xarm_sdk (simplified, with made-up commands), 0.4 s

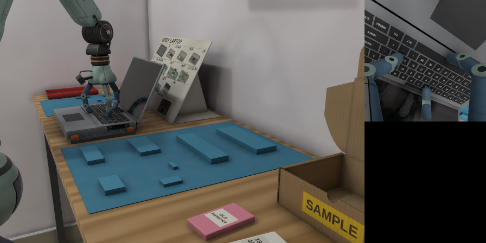R 329 167 49, 1 0 -100, -3 100 0, 85, tips 0 -51 146, 43 25 146, -43 28 146. Base. Camera 70 -1006 345, 41 87 -28, 90 -43 -2
arm.set_servo_cartesian([329.1, 166.5, 49.0, 180.0, 0.5, -178.5])
arm.set_gripper_position(509)
arm.move_thumb(0.0, -50.6, 146.0)
arm.move_index(42.9, 24.9, 146.4)
arm.move_middle(-43.0, 28.0, 146.2)
base.move(0.0, 0.0, 0.0)

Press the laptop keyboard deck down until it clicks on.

arm.set_servo_cartesian([329.6, 164.4, 41.6, 180.7, -0.4, -179.7])
arm.set_gripper_position(533)
arm.move_thumb(0.0, -49.9, 146.9)
arm.move_index(43.0, 24.8, 146.5)
arm.move_middle(-56.0, 14.9, 146.2)
base.move(-0.1, 0.1, 0.0)
